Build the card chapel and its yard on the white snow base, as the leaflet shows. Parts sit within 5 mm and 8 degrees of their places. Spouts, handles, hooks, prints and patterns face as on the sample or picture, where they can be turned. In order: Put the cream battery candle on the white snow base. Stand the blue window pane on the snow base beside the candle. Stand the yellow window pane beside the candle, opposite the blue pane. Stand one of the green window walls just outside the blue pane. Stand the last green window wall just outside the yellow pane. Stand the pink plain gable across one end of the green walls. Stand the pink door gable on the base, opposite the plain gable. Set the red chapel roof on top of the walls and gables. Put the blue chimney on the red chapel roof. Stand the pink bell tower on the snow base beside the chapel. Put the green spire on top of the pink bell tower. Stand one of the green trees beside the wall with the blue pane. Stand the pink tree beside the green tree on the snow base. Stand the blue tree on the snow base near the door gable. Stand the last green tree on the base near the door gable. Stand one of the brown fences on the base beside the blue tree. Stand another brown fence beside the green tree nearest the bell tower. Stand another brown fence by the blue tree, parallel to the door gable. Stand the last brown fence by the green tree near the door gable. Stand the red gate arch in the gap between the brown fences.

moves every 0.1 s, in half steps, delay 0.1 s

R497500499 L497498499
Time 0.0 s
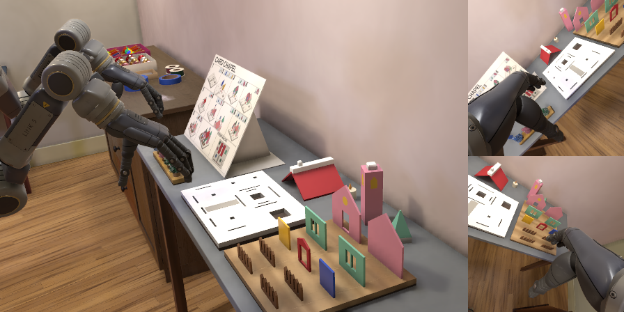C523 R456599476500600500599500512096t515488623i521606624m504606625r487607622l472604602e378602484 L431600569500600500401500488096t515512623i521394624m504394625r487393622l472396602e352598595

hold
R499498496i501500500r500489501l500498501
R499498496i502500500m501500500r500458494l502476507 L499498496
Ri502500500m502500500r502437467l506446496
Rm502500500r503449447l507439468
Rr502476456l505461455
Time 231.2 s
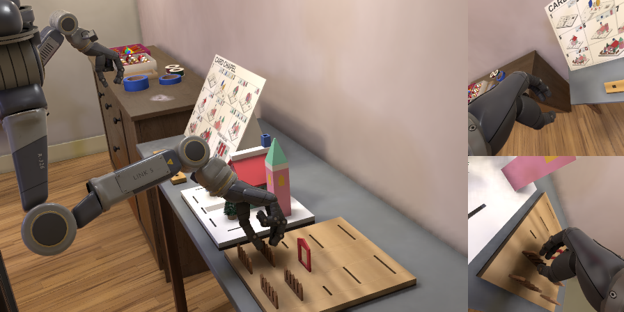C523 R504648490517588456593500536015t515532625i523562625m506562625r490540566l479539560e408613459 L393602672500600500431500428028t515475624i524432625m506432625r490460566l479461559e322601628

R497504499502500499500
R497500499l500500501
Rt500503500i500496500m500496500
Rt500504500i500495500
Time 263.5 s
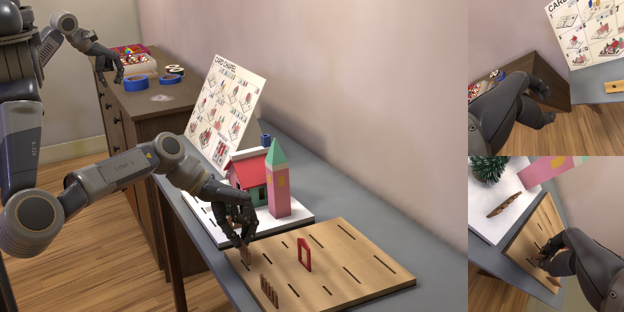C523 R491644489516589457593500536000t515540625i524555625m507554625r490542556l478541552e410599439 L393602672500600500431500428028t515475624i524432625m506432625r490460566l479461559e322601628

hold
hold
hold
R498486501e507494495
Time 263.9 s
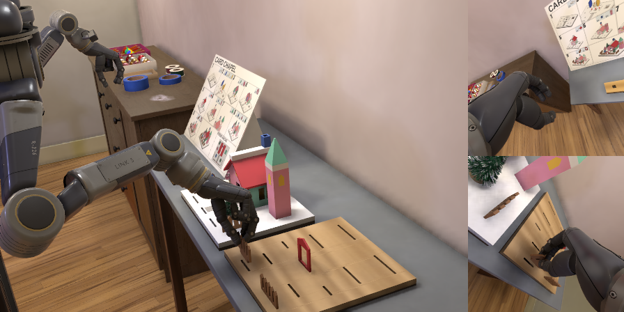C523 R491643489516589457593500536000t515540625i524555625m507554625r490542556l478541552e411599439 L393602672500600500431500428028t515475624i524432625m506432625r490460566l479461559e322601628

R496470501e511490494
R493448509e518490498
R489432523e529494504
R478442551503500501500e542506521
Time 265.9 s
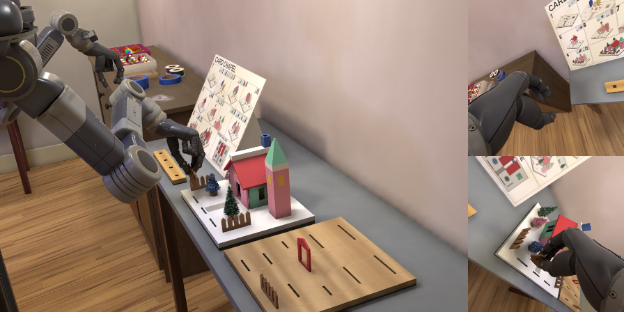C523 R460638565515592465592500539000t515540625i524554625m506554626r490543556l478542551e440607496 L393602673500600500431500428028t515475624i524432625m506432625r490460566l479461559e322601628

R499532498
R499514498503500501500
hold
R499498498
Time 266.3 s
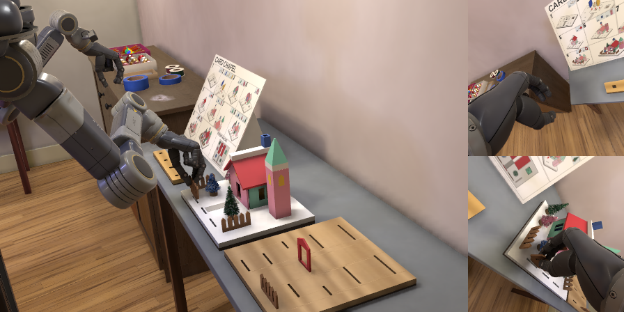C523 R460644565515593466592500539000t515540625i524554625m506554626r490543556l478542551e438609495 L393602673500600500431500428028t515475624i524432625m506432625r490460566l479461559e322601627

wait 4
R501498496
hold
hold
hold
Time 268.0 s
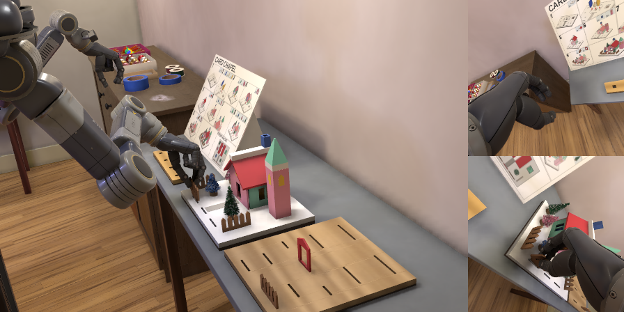C523 R460646565516592465592498538000t515540625i524554625m506554626r490543556l478542551e437609495 L393602673500600500431500428028t515475624i524432625m506432625r490460566l479461559e322601627

R499506498
R499504496
R501502496
R499502498497500497500
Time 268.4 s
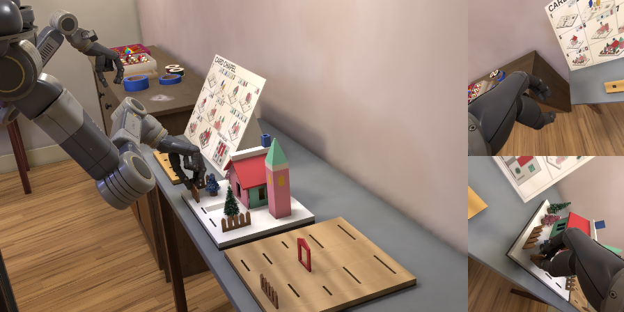C523 R460647565516592465592498538000t515541625i524554625m506554626r490543556l478542551e437609495 L393602673500600500431500428028t515475624i524432625m506432625r490460566l479461559e322601627

R498504501492500495500
R496506501492500496500
R498506501496500499500
hold
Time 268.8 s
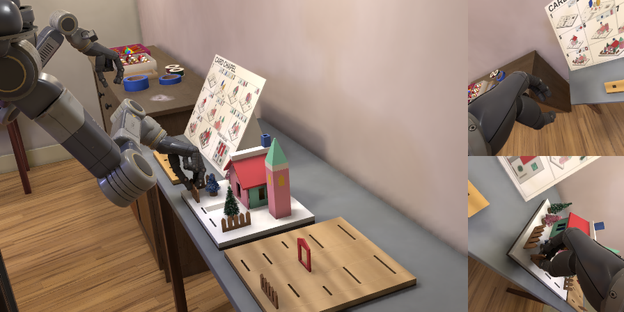C523 R460648565519590461592498538000t515541625i524554625m506554626r490543556l478542551e437609497 L393602673500600500431500428028t515475624i524432625m506432625r490460566l479461559e322601628

hold
R499496498500500500500
R499490498
R499484498
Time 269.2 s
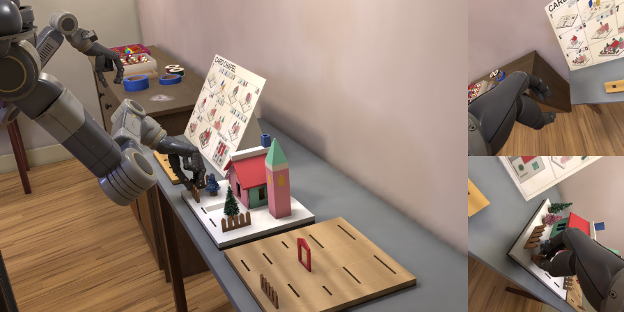C523 R460647565518590460592498538000t514540625i524554625m506554626r490543556l478542551e437609498 L393602673500600500431500428028t515475624i524432625m506432625r490460566l479461559e322601628

R499482498
R499488498
hold
hold
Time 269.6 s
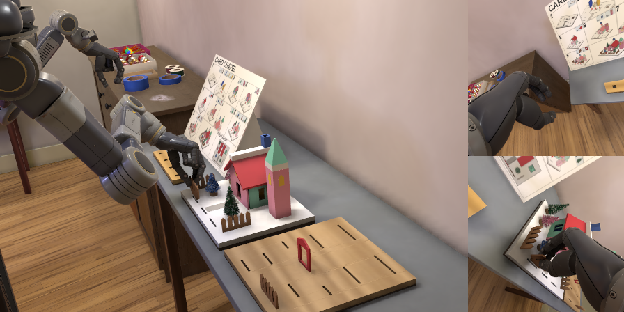C523 R460645565519590460592498538000t515541625i524554625m506554626r490543556l478542551e438608498 L393602673500600500431500428028t515475624i524432625m506432625r490460566l479461559e322601628

hold
R499500496504500501500
R499500496506500500500
R498500494507502502500
R499498496507502502500
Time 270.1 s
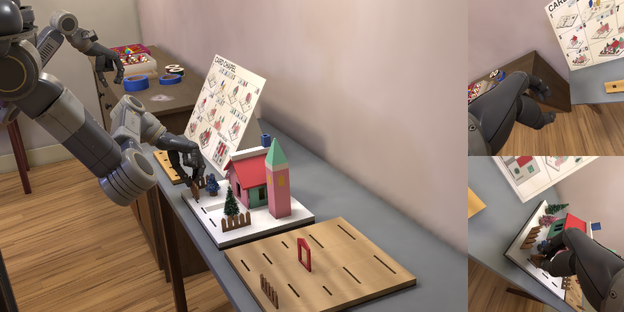C523 R460645565518591462592497538000t515541625i524554625m506554626r490543556l478542551e437609497 L393602673500600500431500428028t515475624i524432625m506432625r490460566l479461559e322601627

R499502498t502514495m500492496
R499504498
R499506496
R499506496
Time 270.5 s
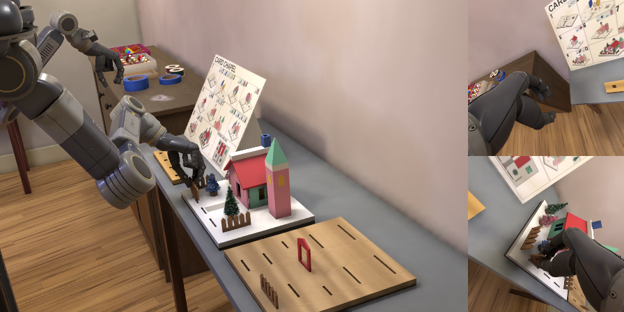C523 R460645565517592465593497537000t515540625i524554625m507554626r490543556l478542551e437609496 L393602673500600500431500428028t515475624i524432625m506432625r490460566l479461559e322601627

R499506498
R499506498
R501504496
hold
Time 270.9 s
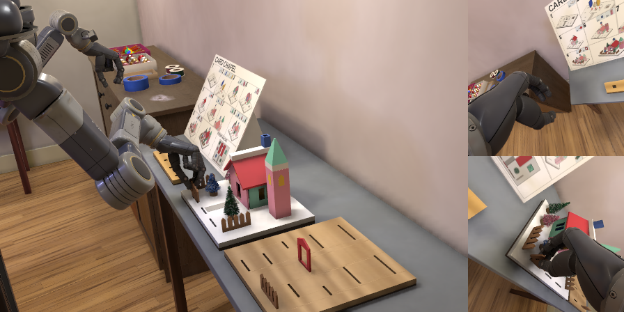C523 R460647565517592465593497537000t515540625i524554625m507554626r490543556l478542551e436610496 L393602673500600500431500428028t515475624i524432625m506432625r490460566l479461559e322601627

R499502496495500498500
R498504501490500497500
R499504503492500496500
R498506501
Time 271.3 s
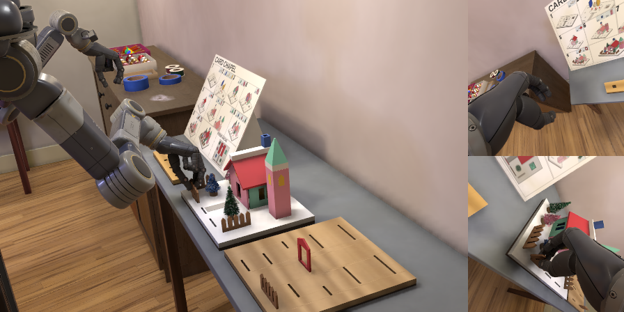C523 R460647565519590461593497538000t515540625i524554625m507554625r490543556l478542551e437609497 L393602673500600500431500428028t515475624i524432625m506432625r490460566l479461559e322601627

hold
R497504499500500500500
hold
hold
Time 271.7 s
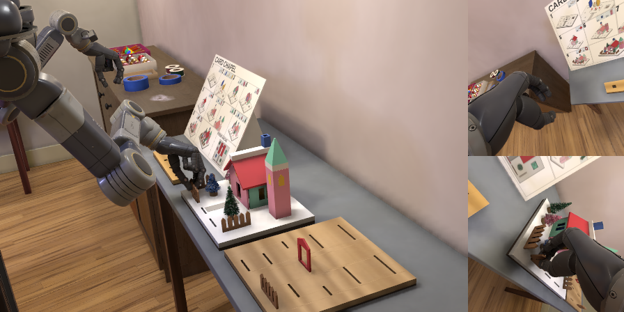C523 R460648565520589460593497537000t515540625i524554625m507554625r490543556l478542551e437609498 L393602672500600500431500428028t515475624i524432625m506432625r490460566l479461559e322601628

R499496498e509496501
R499488496
R499482498
R499482498
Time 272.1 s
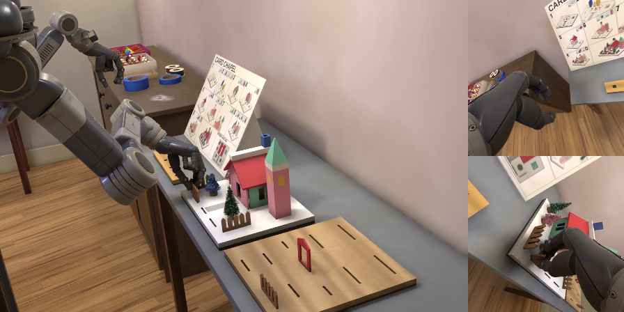C523 R460647565519589460593497538000t515540625i524554625m507554626r490543556l478542551e438609498 L393602673500600500431500428028t515475624i524432625m506432625r490460566l479461559e322601628

hold
R499496496
hold
hold
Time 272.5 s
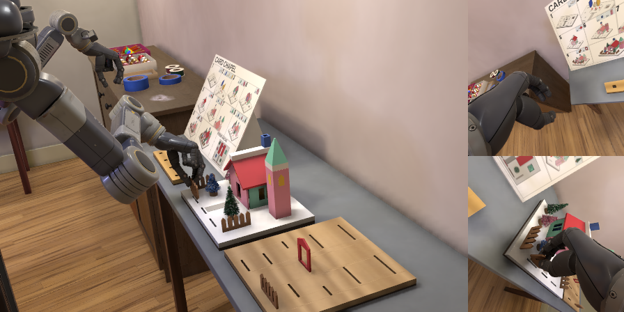C523 R460645565519589460593497538000t515540625i524554625m507554626r490543556l478542551e438608499 L393602673500600500431500428028t515475624i524432625m506432625r490460566l479461559e322601628

R499500498505500502500
R501498496508500504500
R500498494508500505500
R500498494508498505500
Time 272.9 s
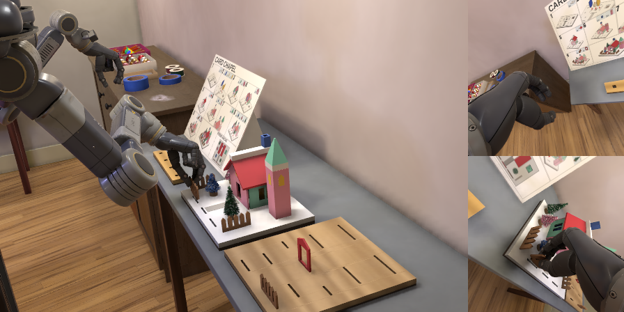C523 R460645565518591463593497537000t515540625i524554625m507554626r490543556l478542551e438609497 L393602673500600500431500428028t515475624i524432625m506432625r490460566l479461559e322601628

hold
hold
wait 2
R499500498
R499502498
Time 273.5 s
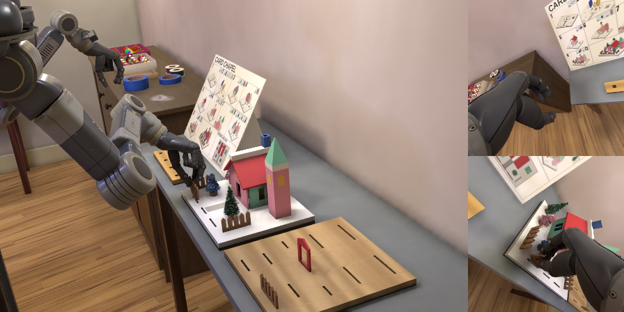C523 R460645565516593466592498538000t515540625i524554625m507554626r490543556l478542551e437609495 L393602673500600500431500428028t515475624i524432625m506432625r490460566l479461559e322601628

R499504498
R499504498
R499504496
R499506496
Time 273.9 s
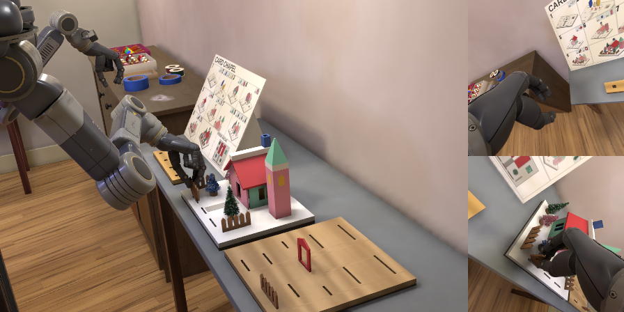C523 R460645565516593466592498538000t515540625i524554625m507554626r490543556l478542551e437610495 L393602673500600500431500428028t515475624i524432625m506432625r490460566l479461559e322601628

R499506498
R499504498
R499504496
hold
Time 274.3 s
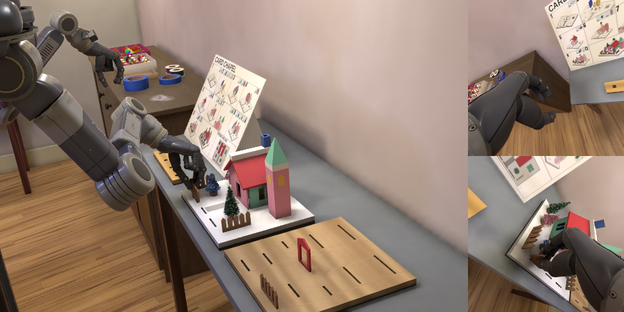C523 R460647565516593466592498538000t515540625i524554625m507554626r490543556l478542551e436610494 L393602673500600500431500428028t515475624i524432625m506432625r490460566l479461559e322601628

R499502496496500499500
R500504500492500496500
R499506503492500496500
R498506501
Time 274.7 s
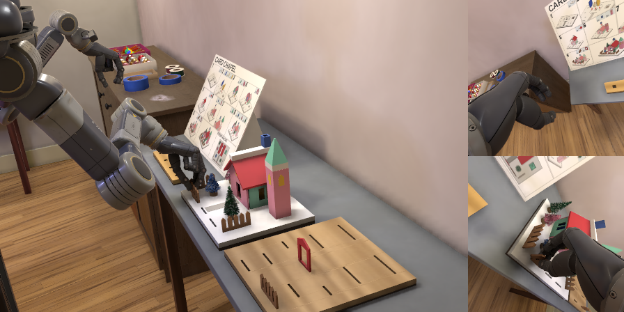C523 R460647565517591463592498538000t515540625i524554625m507554625r490543556l478542551e437609496 L393602673500600500431500428028t515475624i524432625m506432625r490460566l479461559e322601628

hold
R499502496500500500500
hold
hold
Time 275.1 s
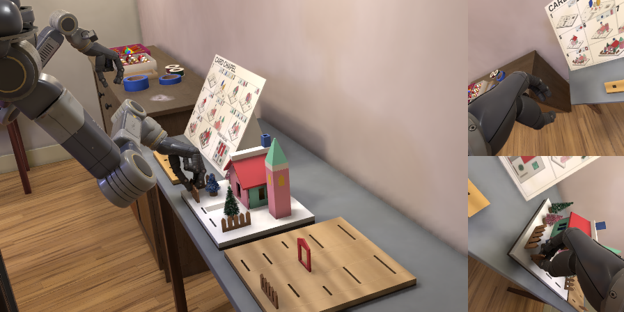C523 R460648565518590461592498538000t515540625i524554625m507554625r490543556l478542551e437609497 L393602673500600500431500428028t515475624i524432625m506432625r490460566l479461559e322601628

R499504498
R499508498
R501508496501500502500
R501508496
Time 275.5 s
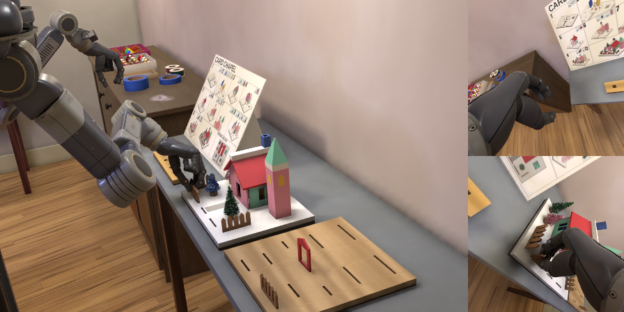C523 R460649565518590461592498538000t515540625i524554625m507554625r490543556l478542551e437609497 L393602673500600500431500428028t515475624i524432625m506432625r490460566l479461559e322601628

R499506496
R499504496
hold
hold
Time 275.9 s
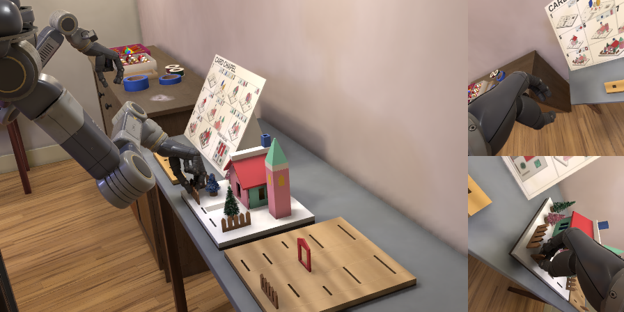C523 R460650565517590461592499538000t515540625i524554625m507554625r490543556l478542551e436610497 L393602673500600500431500428028t515475624i524432625m506432625r490460566l479461559e322601628

R499500496t501507497i499497499m499496498
R499498496t501500500i500499500m500499500
Rt500499500i500502500m500501500
R499498498t500498500i500503500m500503500
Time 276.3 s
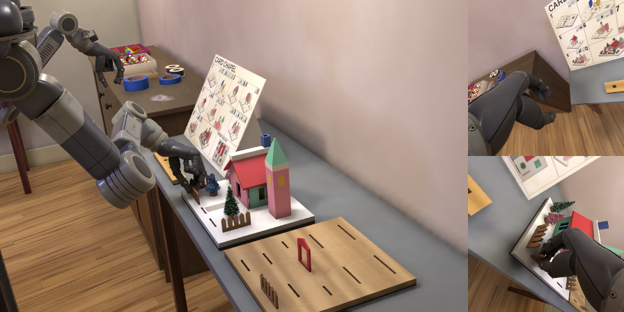C523 R460649565517591461592499538001t516539625i524555626m507554626r490543556l478542551e436610497 L393602673500600500431500428028t515475624i524432625m506432625r490460566l479461559e322601628

R499496498t500497500i500504500m500504500
Rt500493500i500506500m500507500r500499502l500499501
R499496498t500494500i500504500m500505500r500498506l501497503
Rr500499504l500499504
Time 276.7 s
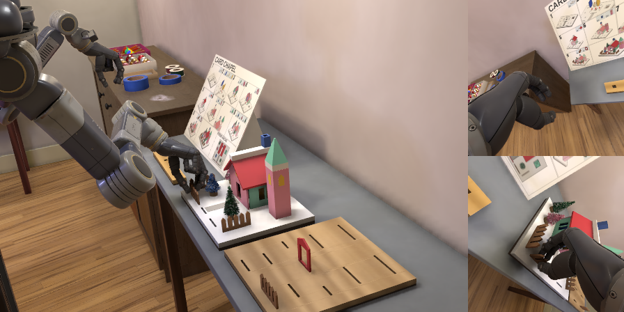C523 R460649565517591461592499538011t515534625i524560625m507560625r490542557l478541551e437610497 L393602673500600500431500428028t515475624i524432625m506432625r490460566l479461559e322601628

Rt500499500r500499503l501498504
Rr500499505l501499506
R499496498l501499504
R499486498r500500504
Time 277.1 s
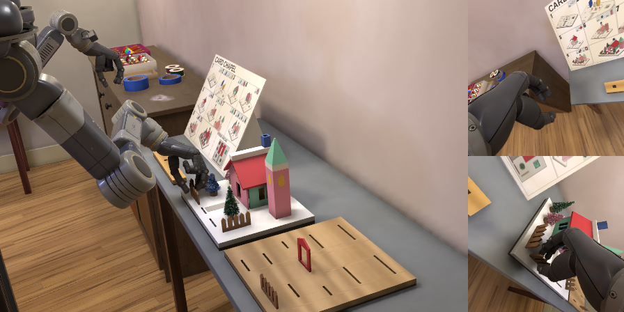C523 R460649565517591461592499538015t515532625i524561625m507562625r490540563l479539557e437610497 L393602673500600500431500428028t515475624i524432625m506432625r490460566l479461559e322601628

R499472496l500500501
R499452485l500500501e515490494
R502440470t500499500i500501500m500501500r500500501e515490484
R503458437e499502451
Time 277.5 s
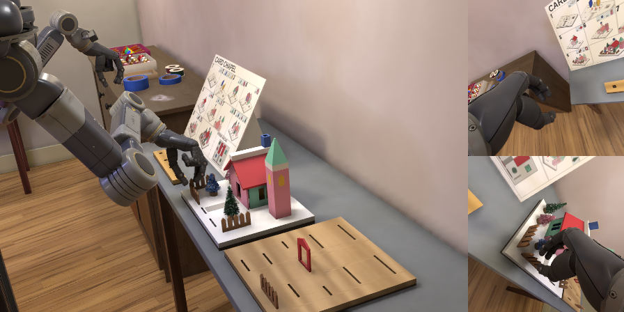C523 R460641563517591461592499538015t515532625i524561625m507562625r490540566l478539559e438608497 L393602673500600500431500428028t515475624i524432625m506432625r490460566l479461559e322601628

R504484407i500501500e480514416
R509496392e467512399
R514496393e467502399
R519496395497502499500e474488399
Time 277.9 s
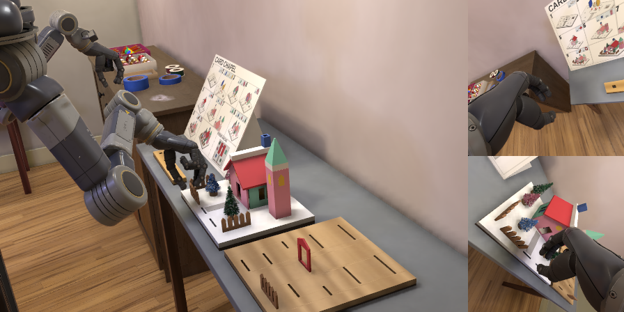C523 R462637544517591462592499539017t515531625i524562625m507563625r490540566l478539560e435610480 L393602672500600500431500428028t515475624i524432625m506432625r490460566l479461559e322601628

R524498396e481472396
R530498395
R534498396496502501500
R535498398
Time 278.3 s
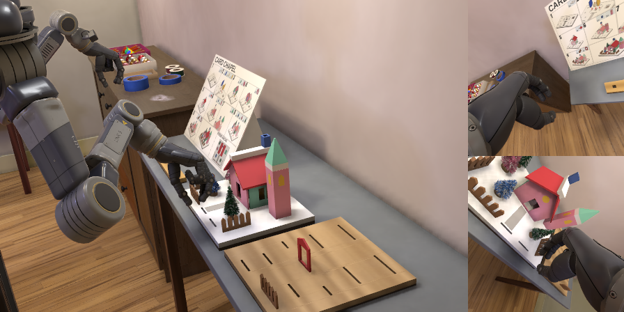C523 R468637521517590460592499538017t515531625i524563625m507563625r490540566l478539560e429604457 L393602673500600500431500428028t515475624i524432625m506432625r490460566l479461559e322601628

R538496399
R539496398497502499500
R540496400
R544498405e460436438
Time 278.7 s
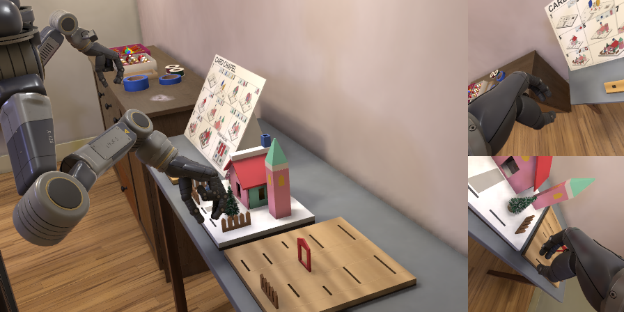C523 R476636499517589458593500537017t515531625i524563625m507563625r490540566l478539560e421592437 L393602672500600500431500428028t515475624i524432625m506432625r490460566l479461559e322601628

R548498406
R554496408
R557496411497502499500
R562496413
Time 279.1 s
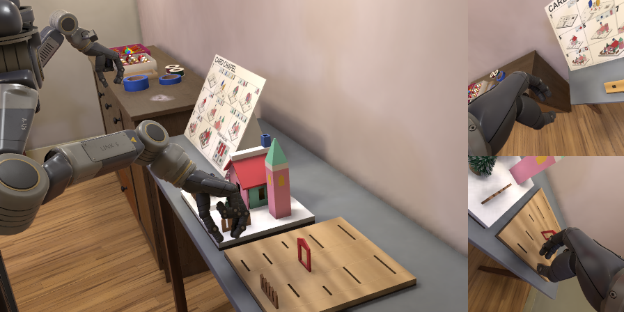C523 R487636479517589458593500537017t515531625i524563625m507563625r490540566l478539560e413579425 L393602672500600500431500428028t515475624i524432625m506432625r490460566l479461559e322601628

R564500419
R556518433e508476493
R542536453499500498500
R523538475
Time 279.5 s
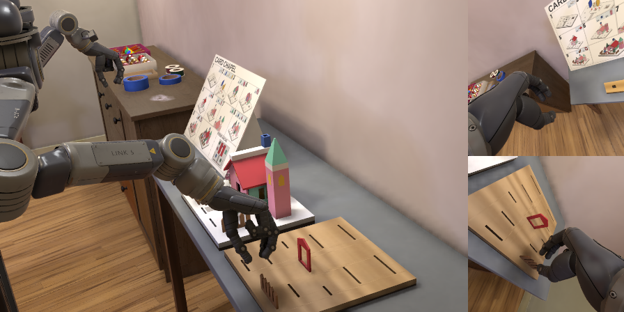C523 R500638463516589457593500536017t515531625i524563625m507563625r490540566l478539560e412572422 L393602672500600500431500428028t515475624i524432625m506432625r490460566l479461559e322601628

R505530492
R499516498
R497504499
hold
